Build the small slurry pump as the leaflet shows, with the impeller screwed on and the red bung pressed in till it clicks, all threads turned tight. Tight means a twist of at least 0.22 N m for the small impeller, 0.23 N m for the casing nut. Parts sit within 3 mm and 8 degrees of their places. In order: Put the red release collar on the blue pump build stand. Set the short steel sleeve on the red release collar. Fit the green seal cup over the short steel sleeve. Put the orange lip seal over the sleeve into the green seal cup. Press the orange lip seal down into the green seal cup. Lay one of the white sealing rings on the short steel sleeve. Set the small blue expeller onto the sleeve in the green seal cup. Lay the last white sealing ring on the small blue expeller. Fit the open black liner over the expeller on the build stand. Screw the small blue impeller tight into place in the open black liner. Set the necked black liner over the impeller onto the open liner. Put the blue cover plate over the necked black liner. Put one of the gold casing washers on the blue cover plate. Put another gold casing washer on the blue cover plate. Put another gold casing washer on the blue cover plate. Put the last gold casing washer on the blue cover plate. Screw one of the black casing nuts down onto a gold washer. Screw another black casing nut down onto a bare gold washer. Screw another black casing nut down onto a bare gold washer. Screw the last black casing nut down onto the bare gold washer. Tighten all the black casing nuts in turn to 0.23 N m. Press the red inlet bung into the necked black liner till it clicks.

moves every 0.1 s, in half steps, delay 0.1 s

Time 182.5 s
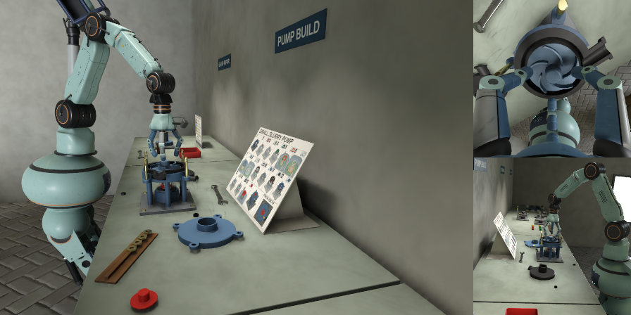C513 R433554510500600501426500432070t500457647i537521647m462522646e370442546

R469466561500412500500
R466488578500406500500
R473506583500406500500
R481516586500404500500
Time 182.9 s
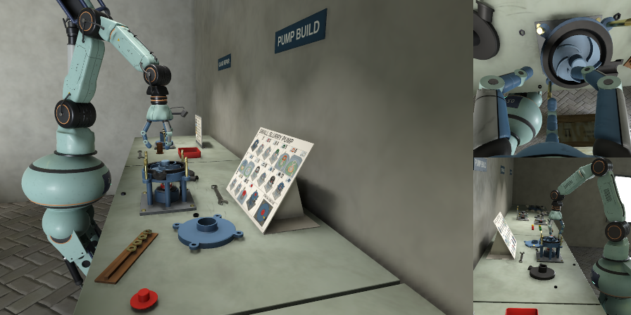C513 R427550526500600500486500401070t500457647i537521647m462522646e361437555

R490522587500406500500
R496524586500406500500
R499526589501406502500
R503528587501408502500
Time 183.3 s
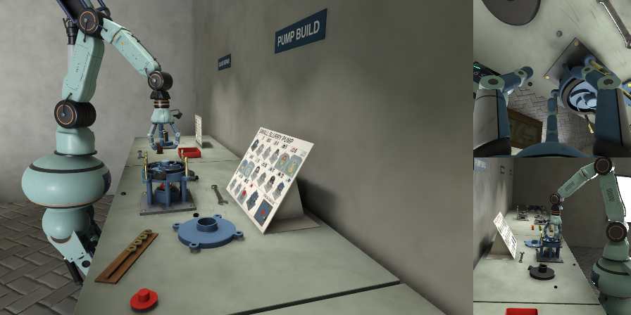C513 R426555545500600500555500417070t500457647i537521647m462522646e361436560

R507528585500406500500
R506528583502406499500
R507530585502404499500
R507534585502404499500
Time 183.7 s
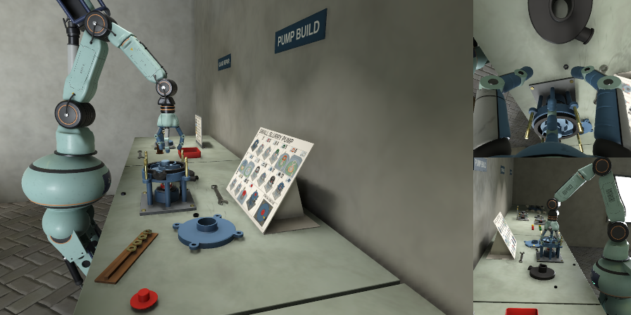C513 R427562564500600499597500474070t500457647i537521647m462522646e365438565

R508536584502404499500
R509538580502408499500
R507542576500410500500
R506546565500418500500
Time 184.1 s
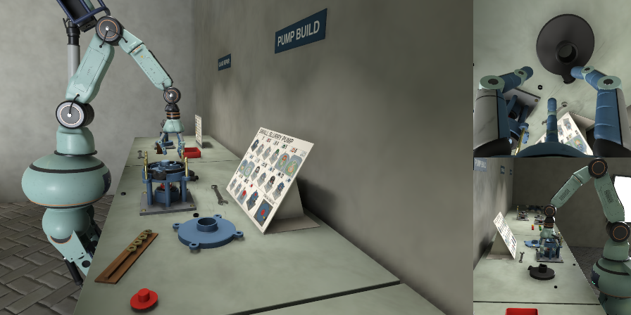C513 R429570582500600499590500543070t500457647i537521647m462522646e372442572

R504546547502440499500
R501540526502464499500
R500528509502484499500
R501516502
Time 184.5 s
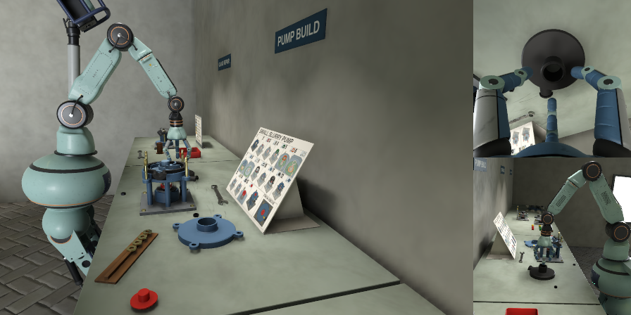C513 R430579589500600500572500569070t500457647i537521647m462522646e378446576

hold
hold
hold
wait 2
R497512499
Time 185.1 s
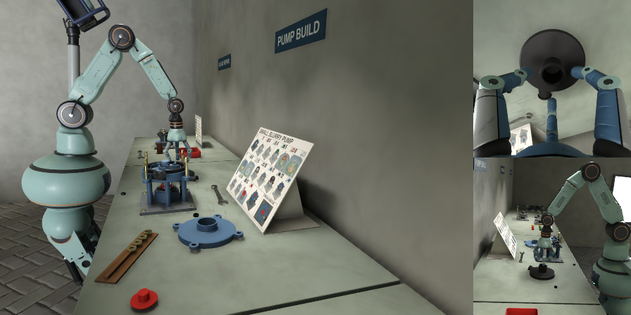C513 R430580589500600500572500569070t500457647i537521647m462522646e379446576

R496526500
R498538501
R500544500
R500536500
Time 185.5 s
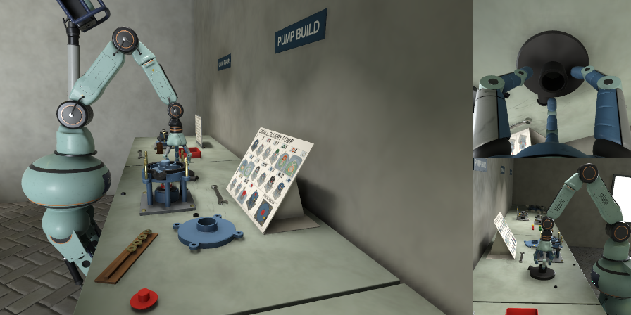C513 R429587589500600500572500569070t500457647i537521647m462522646e384450577

R500522500498500501500
hold
R500502500500500500500
hold
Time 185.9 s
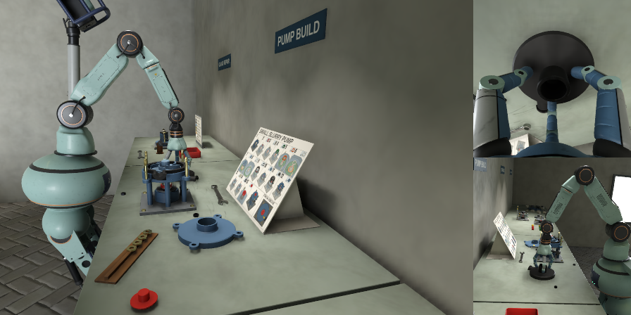C513 R429590589500600500572500569070t500457647i537521647m462522646e386452578

hold
Rt500512500i490494500m510494500
hold
Rt500512500i490494500m510494500
Ri491495500m510494500
